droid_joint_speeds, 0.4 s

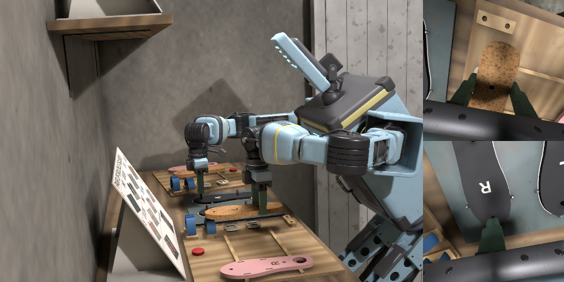R joints 121 19 -82 76 85 -97 56, 599 -93 53, 1 0 -100, 0 100 0, 0. L joints 134 51 -94 116 98 -91 68, 467 226 79, 0 0 -100, -6 100 0, 58. Torso joints 305. Base. Camera 793 1574 559, -14 -97 -19, -99 16 -6

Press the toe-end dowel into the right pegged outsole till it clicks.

[-0.06, 0.01, -0.02, 0.00, -0.05, 0.05, -0.01, 1.00, 0.00, -0.01, 0.00, -0.02, 0.00, 0.00, -0.01, 0.53, 0.000, 0.000, 0.000, 0.000]
